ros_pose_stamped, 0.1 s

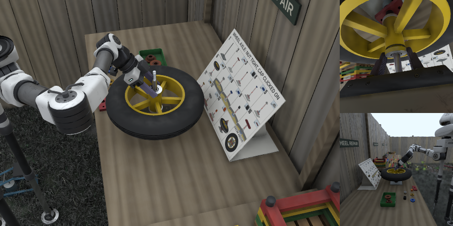R 711 24 975, 62 -19 -76, 30 95 0, 50. Base. Camera 578 -919 1823, 14 69 -71, 98 -19 1
pose: {position: {x: 0.7110, y: 0.0244, z: 0.9755}, orientation: {x: 0.143, y: 0.927, z: -0.051, w: 0.342}}
gripper: {position: 0.0505}
base: {forward: 0.0000, left: 0.0000, turn_left: 0.000}

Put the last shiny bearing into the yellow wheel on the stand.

pose: {position: {x: 0.7111, y: 0.0245, z: 0.9702}, orientation: {x: 0.142, y: 0.928, z: -0.054, w: 0.341}}
gripper: {position: 0.0716}
base: {forward: -0.0001, left: 0.0000, turn_left: 0.000}
